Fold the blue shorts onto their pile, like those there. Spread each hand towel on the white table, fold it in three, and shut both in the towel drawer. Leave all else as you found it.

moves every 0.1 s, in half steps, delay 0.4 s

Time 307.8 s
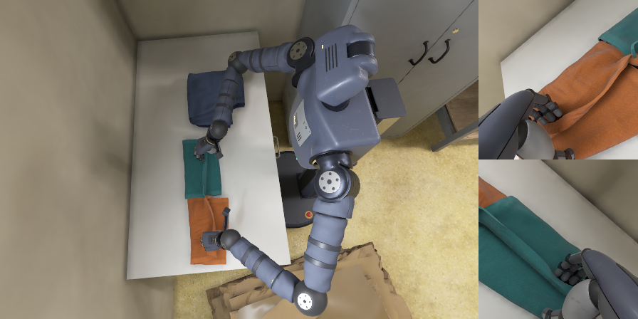C571 R460797356518598496403517483052t515513624i521580625m504580625r488581621l472583609e496737441 L473797266517598508598483505052t515487624i521419625m504419625r488419621l472417610e549713219

R525500503 L527498502
R525500503 L527500502
R525500503 L527500502
R524498505 L525498503
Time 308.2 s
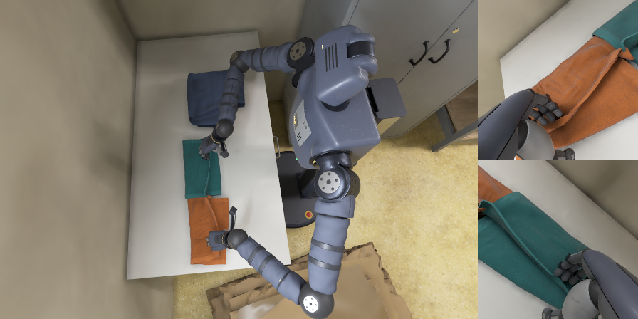C571 R466797357518598496403517483052t515513624i521580625m504580625r488581621l472583609e498738443 L479797266517598508598483504052t515487624i521419625m504419625r488419621l472417610e553712217

R524498505 L525498501
R522492504 L523492501
R520486504 L521486502
R520478504 L521478502
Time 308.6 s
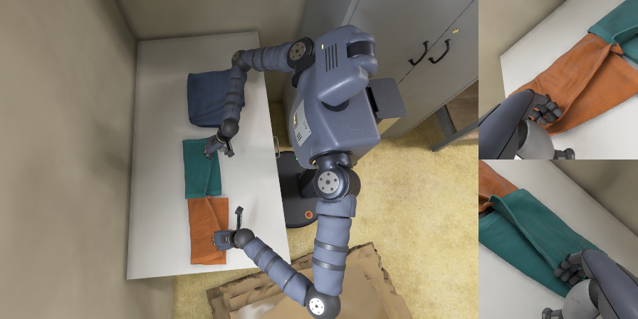C571 R472797358518598496403517483052t515513624i521580625m504580625r488581621l472583609e500739444 L485796267517598508598483504052t515487624i521419625m504419625r488419621l472417610e557710216

R518476503e494490504 L519474501
R512482503 L511482500
hold
hold
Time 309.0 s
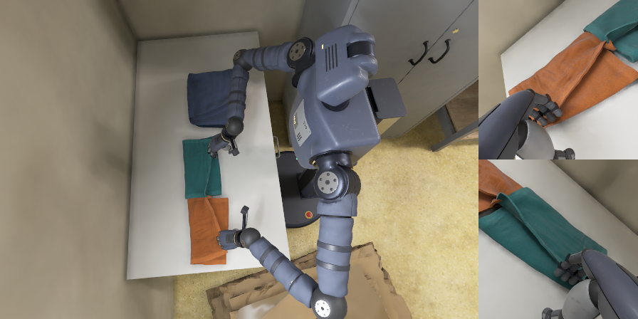C571 R476795359518598496403517483052t515513624i521580625m504580625r488581621l472583609e501740446 L490795267517598508598483504052t515487624i521419625m504419625r488419621l472417610e560708215

hold
hold
R496496505 L476488529
R491492512 L450480556499498502500
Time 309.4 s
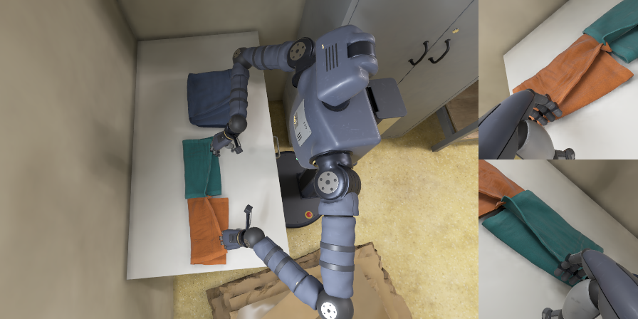C571 R479792359518598496403517483052t515513624i521580625m504580625r488581621l472583609e501738447 L492791267517598508598483504052t515487624i521419625m504419625r488419621l472417610e562705215

R485492516 L439478566499496502500e430538520
R485492516 L440482564499496504500
R488492515 L443486563
R490494513 L446490565501498503500
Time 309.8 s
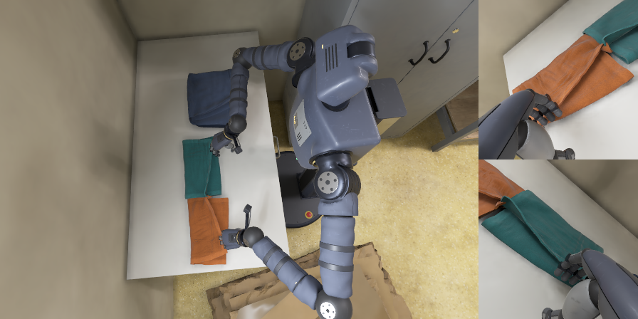C571 R479791360518598496403517483052t515513624i521580625m504580625r488581621l472583609e501738447 L491790269517598508598483505052t515487624i521419625m504419625r488419621l472417610e560706215

R489494513 L446494567
R486496514 L444500570500496500500
R483496515 L442504572
R483496515 L443504572501498498500e423524558
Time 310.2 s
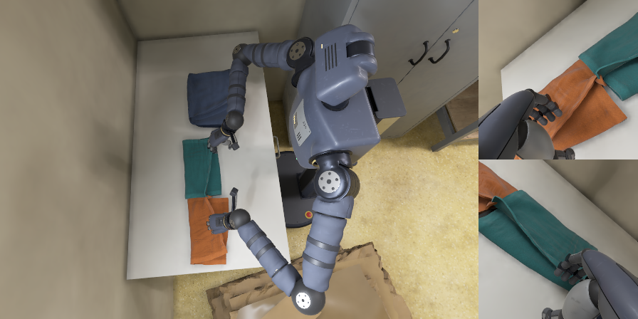C571 R476790363518598496403517483052t515513624i521580625m504580625r488581621l472583609e501736450 L478787283515599508599485507052t515487624i521419625m504419625r488419621l472417610e545715220

R487496512 L451506564501496496500
R489498511 L460508551
L472514534500498500500
R497500503 L484520518
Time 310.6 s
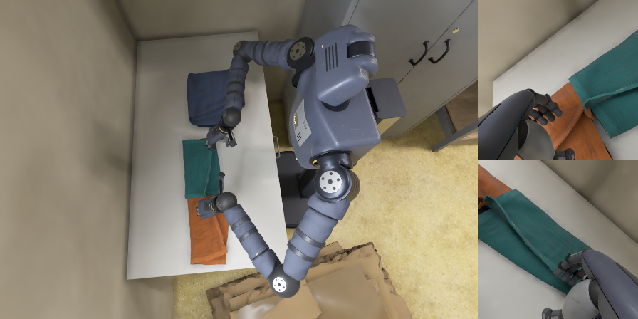C571 R473789366518598496403517483052t515513624i521580625m504580625r488581621l472583609e501734453 L466786298515599508598485509052t515487624i521419625m504419625r488419621l472417610e530723231

L493530508
L494536504500500500500
R498498499 L497530503
L499520502
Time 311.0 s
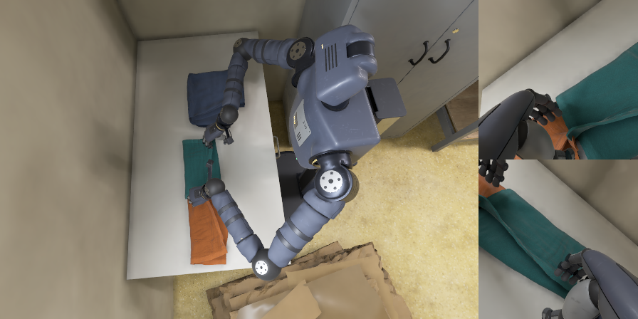C571 R471788368518598496403517483052t515513624i521580625m504580625r488581621l472583609e502732454 L457788310516598509598483511052t515487624i521419625m504419625r488419621l472417610e519727241

L506510502
R500500500 L516504502
L525502501
L531500504
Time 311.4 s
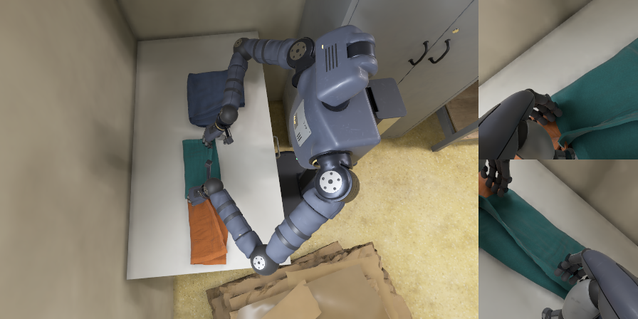C571 R470788368518598496403517483052t515513624i521580625m504580625r488581621l472583609e502732454 L455795311517598509598482511052t515487624i521419625m504419625r488419621l472417610e518730244

R498500499 L535500505
L535500505
L533500502e510498491
L532500502
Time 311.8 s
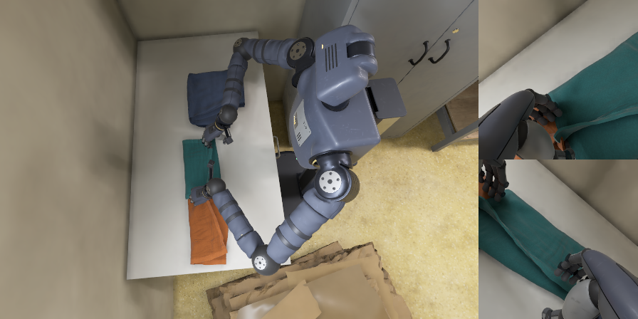C571 R470788368518598496403517483052t515513624i521580625m504580625r488581621l472583609e501732454 L458796311516598509598483511052t515487624i521419625m504419625r488419621l472417610e520731243

R498500499 L531500504
L531502504
L529500503
L529500503
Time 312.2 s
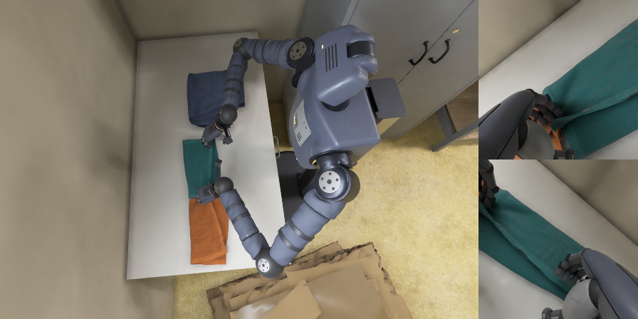C571 R470788368518598496403517483052t515513624i521580625m504580625r488581621l472583609e501732454 L465796312516598509598483511052t515487624i521419625m504419625r488419621l472417610e523732241

L528500505
R498500499 L526498504
L521492502
R497500501 L519486501
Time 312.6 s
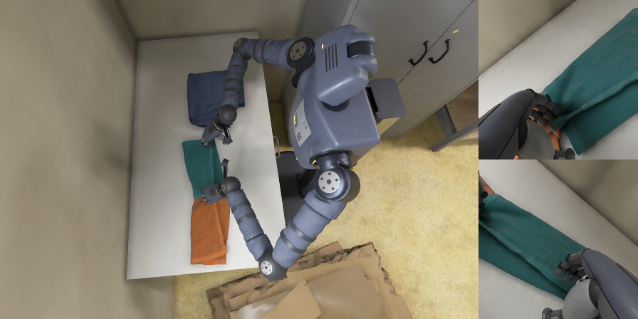C571 R469788368518598496403517483052t515513624i521580625m504580625r488581621l472583609e501732454 L472796313516598509598483511052t515487624i521419625m504419625r488419621l472417610e525732239

R497498501 L518476498
L516472498
R498500499 L509480499
hold
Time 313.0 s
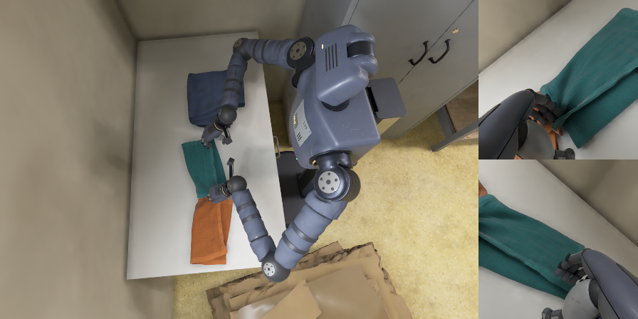C571 R469788368518598496403517483052t515513624i521580625m504580625r488581621l472583609e501732454 L477796313516598509598483511052t515487624i521419625m504419625r487419621l472417610e527733238

hold
L498500499
R499500497 L498498495
R494500489500498504500 L489492468499502504500e511476477
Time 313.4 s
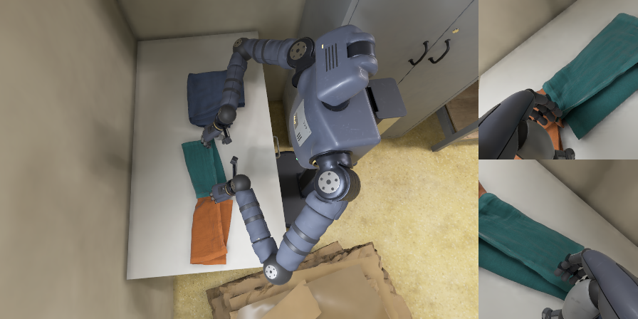C571 R469788368518598496403517483052t515513624i521580625m504580625r488581621l472583609e501732454 L480791313516598509598483511052t515487624i521419625m504419625r487419621l472417610e528732237

R485498479501498509500 L479486438497506507500
R479498470500496511500 L474486423498508510500
R478500468500496511500 L472490424498506510500
R478500470498496510500 L470494428498506510500
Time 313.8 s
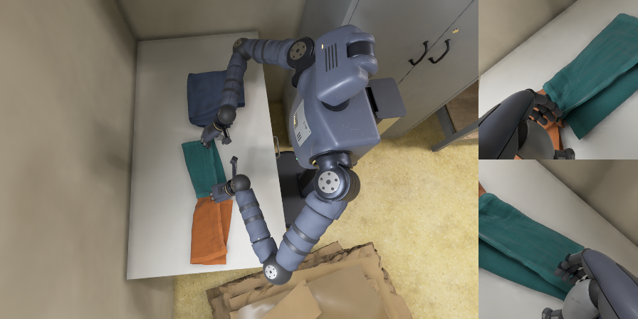C571 R468788368518598496403517483052t515513624i521580625m504580625r488581621l472583609e501732454 L480791313516598509598483511052t515487624i521419625m504419625r487419621l472417610e528731236

R476500469498496510500 L470496430498506510500
R470506462499496508500 L467502427498506510500
R466512454499496508500e479508460 L461510424499506508500
R465516454499496508500 L461518424501506509500e519476484
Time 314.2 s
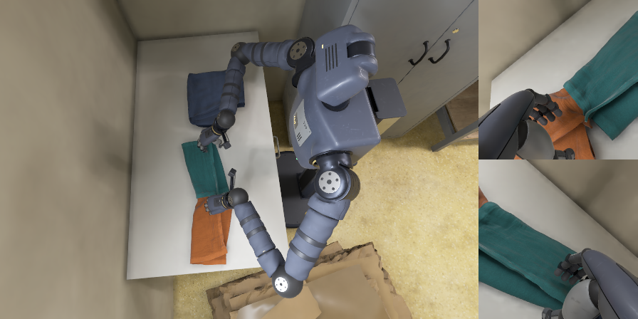C571 R464788362511599497402510481052t515513624i521580625m504580625r488581621l472583609e499734449 L475788298510599507599489507052t515487624i521419625m504419625r487419621l472417610e535723228

R466518456499496508500 L463520431501506509500
R474520468497496507500 L474520451499506508500
R486520481497496507500 L483520472500504506500
R494520493 L494520489500502504500
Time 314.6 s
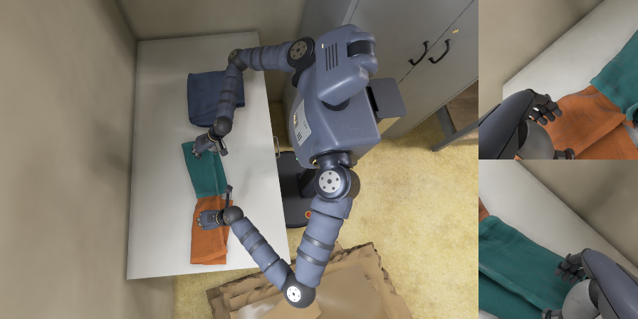C571 R458789354505600496403504478052t515513624i521580625m504580625r488581621l472583609e495736442 L467789283504600505600496502052t515487624i521419625m504419625r487419621l472417610e542718222

R499520497 L499520497
R500522500 L500522500
R500522500 L498522499
R500522500 L500522500
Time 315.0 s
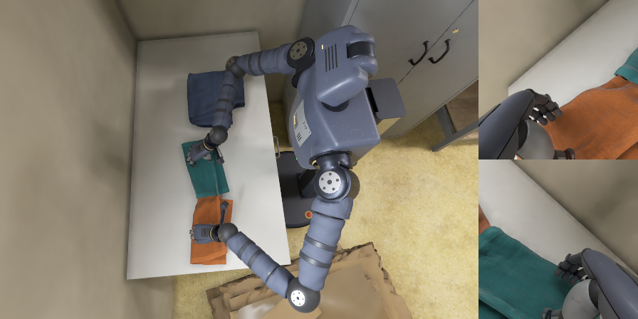C571 R451794347500600495403498475052t515513624i521580625m504580625r488581621l472583609e494738435 L460793271499600505600501498052t515487624i521419625m504419625r487419621l472417610e544716221

R499522502 L501522503
R499514502 L499514502
hold
hold
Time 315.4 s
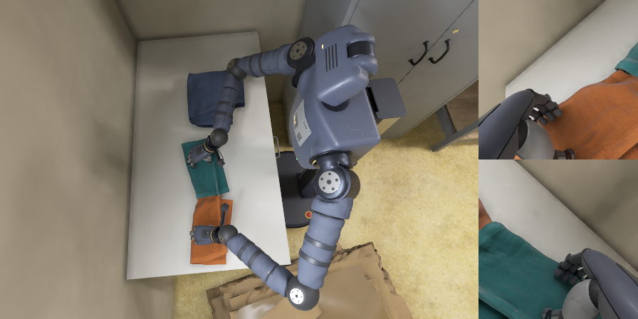C571 R451798347499600495403498474052t515513624i521580625m504580625r488581621l472583609e495740434 L460798271498600505600502497052t515487624i521419625m504419625r487419621l472417610e544718222

hold
R506506502 L506504500i500500501
R514506503500502500500 L513504501
R519508506 L519504501
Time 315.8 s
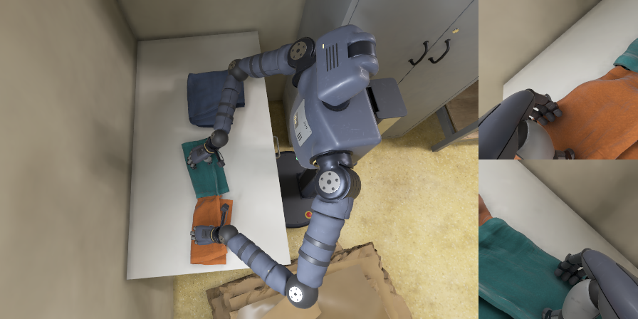C571 R451801347499600495403497474052t515513624i521580625m504580625r488581621l472583609e496741434 L460800271497600505600503498052t515487624i521420625m504420625r487419621l472417610e544720223

R521508506m500500501 L523504503500498500500
R526508506501502498500e506502507 L525504501500496500500i500501500m500501501
R529508507501504498500e506504507 L527504502t500501501
R531508508t501497500 L530506501499496497500t500502501
R534508507501504498500t501496501i500499500m500499500 L533506502
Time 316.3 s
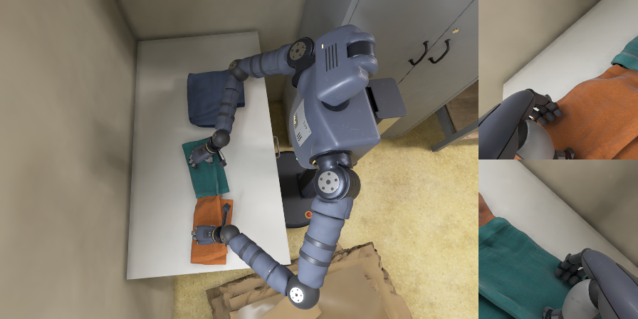C571 R453801347498600494403497475051t515515624i521581625m504581625r488581621l472583609e496742435 L462801271497600505600503497052t515486624i521419626m504419625r487419621l472417610e545719222

R538508508501504498500 L538506502501498498500i500501499
R540508507501504498500r499499501 L540506503501496498500t500503500
R544510509t500496500m500499500 L542506504
R546510509501504498500 L544506502500496500500
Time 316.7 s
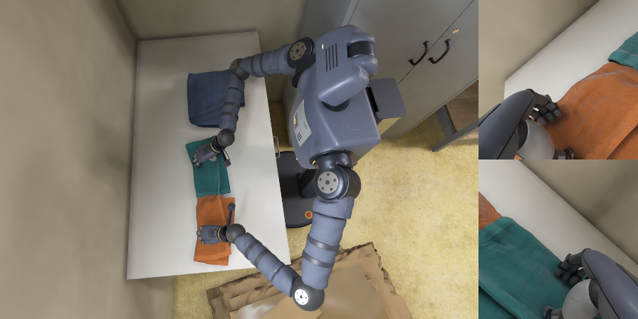C571 R458801348498600494403497477050t515516624i521581625m504581626r488581621l472583609e498742436 L467801272497600505600503500051t515485625i521419626m504419626r487419621l472417610e548719221

R548508510i500498501 L546506503m501501499
R551508512501504498500t499495500m500499500e516510508 L550506505501496498500
R556510511r500500499e516510508 L552506504t500504499
R554508511502504501500m500498500e519512507 L551506503
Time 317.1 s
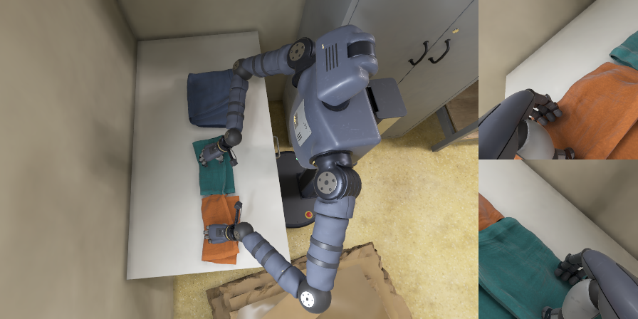C571 R466801349498600494402497479051t516515625i521581625m504581626r487581622l472583609e501745438 L475801272497600505600503502051t515486625i521420625m504420626r487419621l472417610e553718219

R536508508i500499499r501500499 L536504501501498498500i499501501
R516510504501500498500 Lt500503500
Lm499500500
Rr500500501 L500506500t500502501
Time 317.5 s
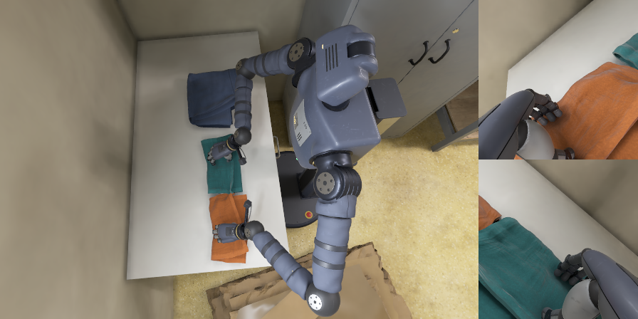C571 R475801351498600494402497482052t515513624i521580626m504581625r487581622l472583609e504747440 L484801273497600505600503504051t515486625i521420625m505420625r488419621l472417610e559716218

Lt500501501
Rm501500500 Lm500499501r500499501
R506508502 L503504499i501499500m500499501
R516508504i500501500m500501500r499501500 L514504501498500499500
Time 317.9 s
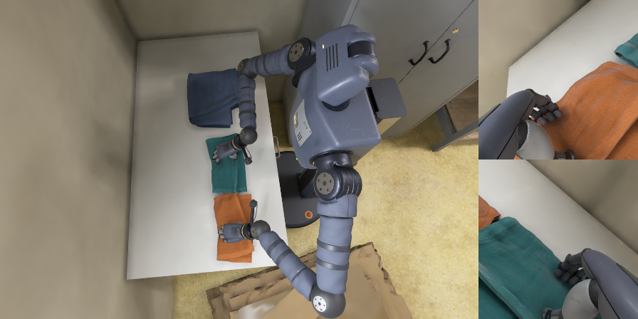C571 R479801352497600494402496483051t515513624i521579625m504580625r488580621l472583609e506748440 L489801273497600506600503505053t515488624i520420626m505420625r488419621l472417610e561715217

R530510505 L529506503t500501500i501499499
R538508507 L537506504
R541508505 L539506505
R539510505 L539506505t500502500
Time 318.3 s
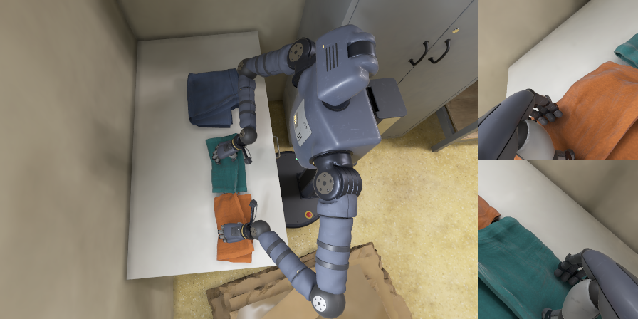C571 R480801352497600494402496483051t515513624i521580625m505580625r488580622l472583609e506748440 L489801273497600506600503505052t515487625i520420626m504420625r488419622l472417610e561715217

R536508506i500499500m500499500 L537506504i500501500r500501499
R538510507 L537506504501502498500
R540510507503498499500r500499499e512506503 L537504504
R541508505e510506502 L539504505m500501500
